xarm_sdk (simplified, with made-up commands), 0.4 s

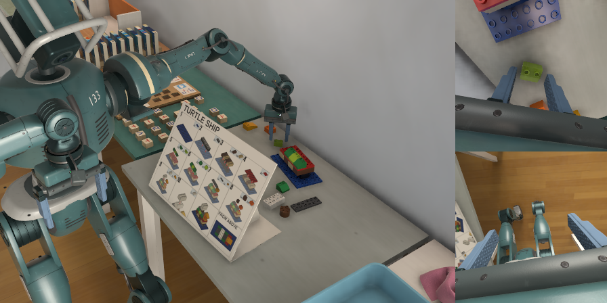R 330 -124 1112, 0 0 -100, 0 -100 0, 110. L 118 758 793, 0 0 -100, -80 -61 0, 45. Base. Camera 1105 -446 1795, -59 57 -57, 69 73 1
right.set_servo_cartesian([329.8, -123.6, 1111.9, -180.0, 0.0, 0.0])
right.set_gripper_position(850)
left.set_servo_cartesian([117.8, 758.5, 793.2, -179.8, -0.1, -52.7])
left.set_gripper_position(345)
base.move(0.0, 0.0, 0.0)

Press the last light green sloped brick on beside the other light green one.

left.set_servo_cartesian([118.1, 758.7, 779.1, -179.8, -0.1, -52.5])
